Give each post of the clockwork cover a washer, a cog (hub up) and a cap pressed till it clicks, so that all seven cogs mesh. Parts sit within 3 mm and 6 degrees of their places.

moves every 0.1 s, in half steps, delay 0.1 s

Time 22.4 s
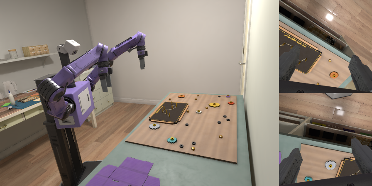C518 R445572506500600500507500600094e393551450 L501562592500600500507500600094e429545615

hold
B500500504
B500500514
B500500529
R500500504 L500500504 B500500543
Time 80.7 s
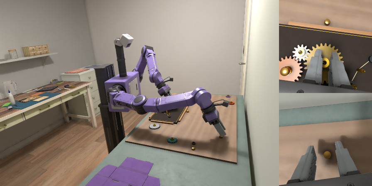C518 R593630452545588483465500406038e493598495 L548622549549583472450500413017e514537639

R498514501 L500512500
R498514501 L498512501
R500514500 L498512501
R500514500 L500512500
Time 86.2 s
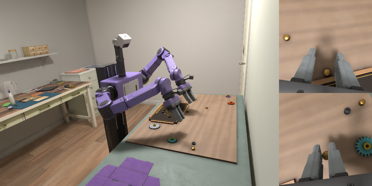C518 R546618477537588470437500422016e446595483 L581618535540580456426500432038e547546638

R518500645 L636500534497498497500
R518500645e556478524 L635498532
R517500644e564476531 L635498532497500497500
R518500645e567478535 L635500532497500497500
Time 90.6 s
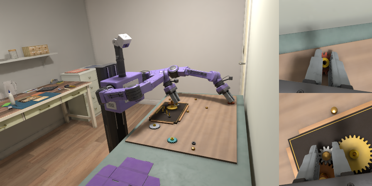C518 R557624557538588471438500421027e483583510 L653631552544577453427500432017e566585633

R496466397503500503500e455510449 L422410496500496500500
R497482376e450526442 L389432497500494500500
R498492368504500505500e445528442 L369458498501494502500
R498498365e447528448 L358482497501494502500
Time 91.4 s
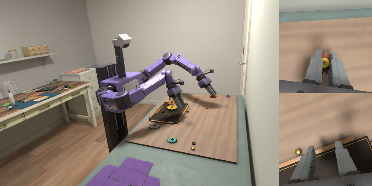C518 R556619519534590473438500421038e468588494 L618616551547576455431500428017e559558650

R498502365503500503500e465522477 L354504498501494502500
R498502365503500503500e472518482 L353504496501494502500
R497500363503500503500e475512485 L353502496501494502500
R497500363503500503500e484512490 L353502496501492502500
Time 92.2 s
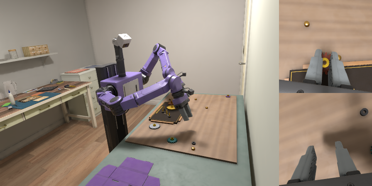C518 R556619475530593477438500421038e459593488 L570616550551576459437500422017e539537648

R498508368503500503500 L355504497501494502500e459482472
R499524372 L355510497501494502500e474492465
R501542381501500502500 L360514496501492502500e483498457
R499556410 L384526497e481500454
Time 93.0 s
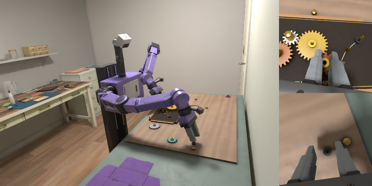C518 R555630443527594479438500421038e467595493 L533621549553576463442500419017e527533636

hold
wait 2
R500502500501500502500 L500500500
R498506501 L500504503
R498508501 L500508503500502500500
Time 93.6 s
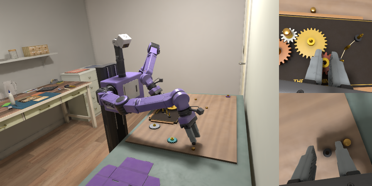C518 R555630443527594479438500421038e467595493 L533621548552577463442500419017e526533635

R498510501 L500512503
R500512500 L500512500
R500512500 L500512500
R500512500 L500512500
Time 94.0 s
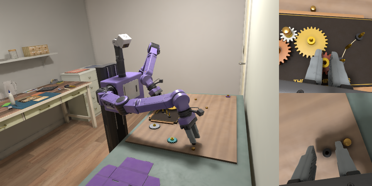C518 R555632443527594479438500421038e467596493 L533623549552577462441500419017e527533635

R500512500 L500512500
R500512500 L500512500
R500512500 L500512500
R500512500 L500514500
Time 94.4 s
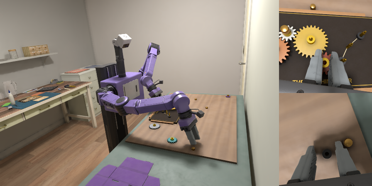C518 R555634443527594479438500421038e467596493 L533625549552577462441500419017e526533633

R500510500 L500514500
R499508498500500500462 L500512500
L500510500
L500506500500500500510
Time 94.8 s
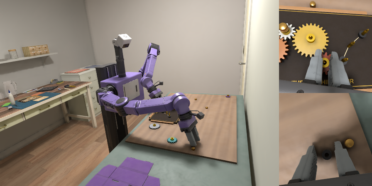C518 R555636443527594479438500421021e467597493 L533627549552577462441500419017e526534632

L500504500
hold
hold
hold
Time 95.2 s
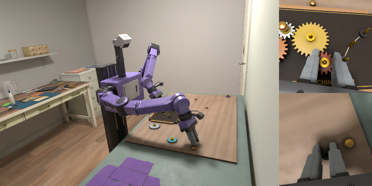C518 R555636443527594479438500421018e467597493 L533628549552577462441500419027e526534631

hold
R500470503 L504474502
R498438510 L512450508503500503512e520496543
R492414538 L537442524505500509500e546504569
R486412568 L565454542511500517500e571518584
R479430597 L590474553515498521500e581532589
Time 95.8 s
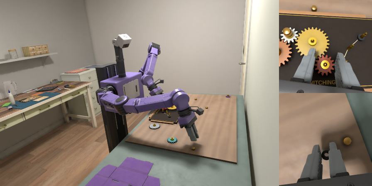C518 R555629445527594479438500421018e466594493 L535622550551578463441500419039e529533637

R473454612 L599488558517498525500e581544586
R469476623 L603496560517498525500e574550581
R467490630 L602500562517500525500
R468498635501500502500e463502483 L603504563517500525500
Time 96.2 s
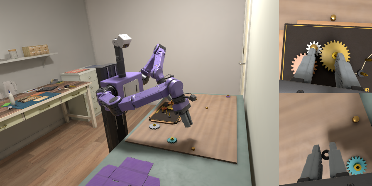C518 R551619461527594478438500421018e457593488 L550619558541586470442500419039e542539651

R468500635e470500488 L605504562519500523500
R468502635e478494492 L605504562519500523500
R467502633e486490496 L602504561519500523500
R468502635e497486500 L600504563517498525500
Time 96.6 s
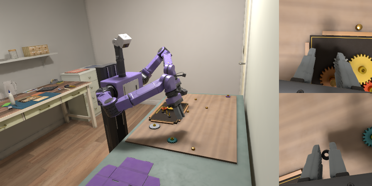C518 R546619483528594478438500421018e452593485 L567619569528594480442500419039e551548661

R466502636 L598506567517498525500
R468502635 L598510567517498525500
R468504635 L597516568517500525500
R468510635e523474512 L592532565517500525500
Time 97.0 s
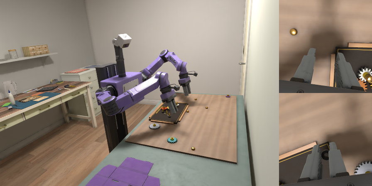C518 R541619504527594478438500421018e451590485 L583620579514598489442500418039e555554666

R470516631e531480516 L582548560518500522500
R474526607 L561556543513500515500
R481532578 L538556528
R487526544 L517540512
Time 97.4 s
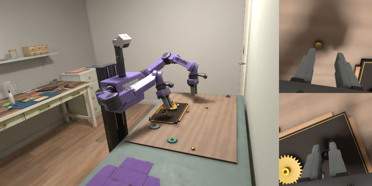C518 R536621525527594478438500421018e455587487 L597626589501600498442500418039e559560664

hold
L501506502
hold
hold
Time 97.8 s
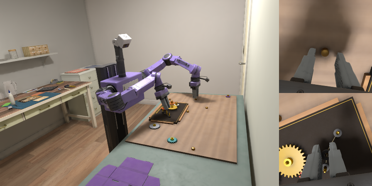C518 R535624530527594479438500421018e457587488 L599632590500600500442500419039e560562664

hold
R500502500 L500502500
R500508500 L500506500501500502500
R500512500 L500510500
R500514500 L500514500
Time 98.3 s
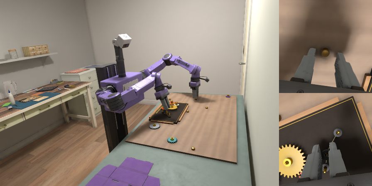C518 R535625530527594479438500421018e457587488 L599632590500600500442500418039e561562664

R500514500 L500514500
R500514500 L500514500
R500514500 L500514500
R500514500 L500514500
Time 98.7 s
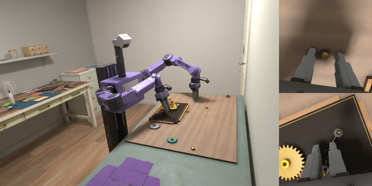C518 R535627530527594479438500421017e457588488 L599634590500600500442500418039e561563663

R500514500 L500514500
R500514500 L500512500
R500514500 L500508500500500500462
R500514500
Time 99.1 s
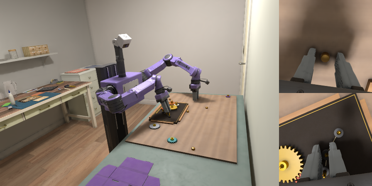C518 R535629530527594479438500421017e457589488 L599637590500600500442500418039e561564663

R500514500e503516500
R500514500
R500514500
R500510500
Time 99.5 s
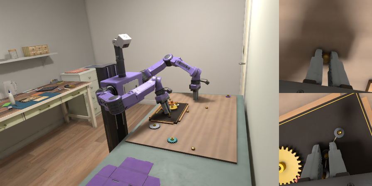C518 R535632530527594479438500421017e457591488 L599637590500600500442500418016e562564663

R500508500500500500510
R500504500500500500509
hold
hold
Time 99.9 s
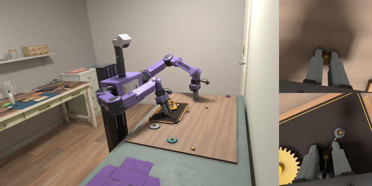C518 R535633530527594479438500421026e457592487 L599637590500600500442500418016e561564663

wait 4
L501502502
hold
hold
R500468500 L498474501
R499438496 L495446497e491484505
R496422467503500503500 L477422485e484472500
R494430433505500506511 L456416469e481466490
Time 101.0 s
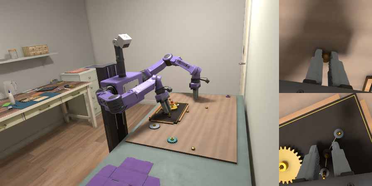C518 R535627530527594479438500421026e457590488 L599632590500600500442500418016e561563663

R493454397509500511500 L435430452
R493476377510500512500e458508483 L421450441
R491490368511500514500e458516483 L412470433
R488496368511500514500e466516487 L408484431
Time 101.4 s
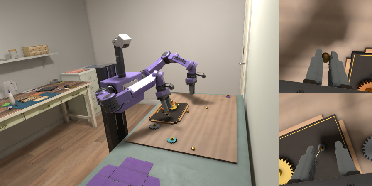C518 R534620514521596483438500421037e451587486 L589621583500600500442500418016e558557661

R488500368511500514500e474514490 L405494431
R487502366509500514500e481514492 L405498431
R487502366509500514500e492508496 L405500431
R487504366511502514500e500504500 L405500431
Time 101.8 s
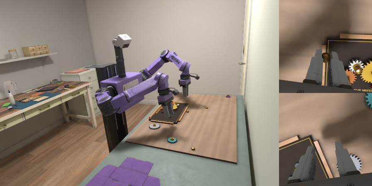C518 R532620492513599490438500421037e446590484 L573620571500600501442500418016e555552653

R487506366511502514500e513504503 L405502431
R486512369511500514500e518506506 L405504431
R487526374509500514500e530512509 L405508431
R488544384507500512500 L409516432
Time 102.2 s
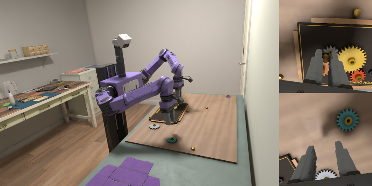C518 R530621470505600497438501422037e447591484 L558620560500600500442500418016e551549643

R490558412505500509500 L426524444
R496560444502500506500 L447530461
R498544473 L469524478
hold
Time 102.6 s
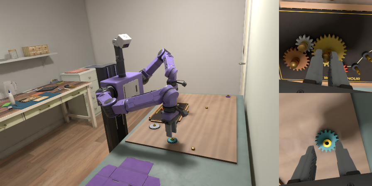C518 R528630456500600501438500422037e452594485 L546624551500600501442500418016e547548633

hold
hold
hold
hold
R500502500 L500502500
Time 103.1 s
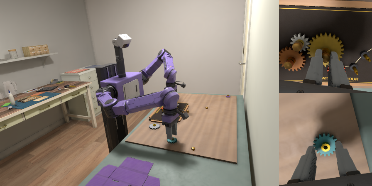C518 R528631456500600500438500422037e452595485 L545625550500600500442500418016e547548631

R500506500 L500504500
R500510500 L500506500
R500512500 L500508500
R500512500 L501510502
R500512500 L500510503
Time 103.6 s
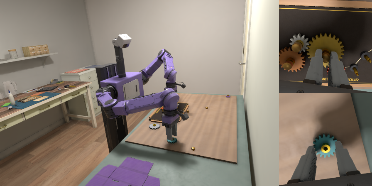C518 R528633456500600500438500422037e452595485 L545626550500600500442500418016e547549631

R500512500
R500510500 L500504500
R498508501
hold
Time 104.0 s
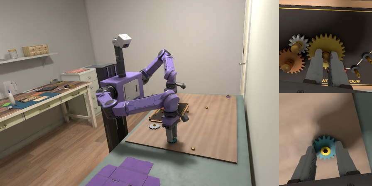C518 R528635456500600500438500422037e452596485 L545628551500600500442500418016e547549631

hold
hold
R500500500500500500462 L500500500499500498511
hold
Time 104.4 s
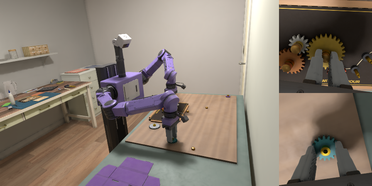C518 R528635456500600500438500422037e451596485 L545628551500600500442500418016e547549631

hold
hold
hold
hold
R501476502 L518478506499498498500
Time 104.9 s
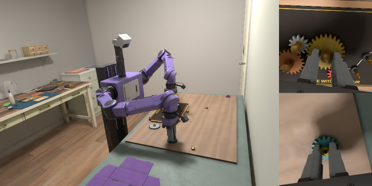C518 R528635456500600500438500422016e451596485 L545628551500600500442500418027e547549631

R501450504 L541458513497498497511
R501428520 L579454524494498492500
R500420541e498466501 L607464534493498488500
R499430565500498500500e493472498 L630480539491496486500
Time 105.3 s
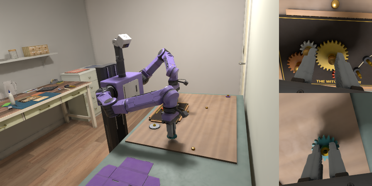C518 R528628457500600500438500422016e452593485 L553622553503600498443500418038e548548635

R500446582 L638490540490496485500
R497466595 L641496540490496485500
R497480601501498502500 L641496540490498485500e532530549
R495490605 L641496543492498484500
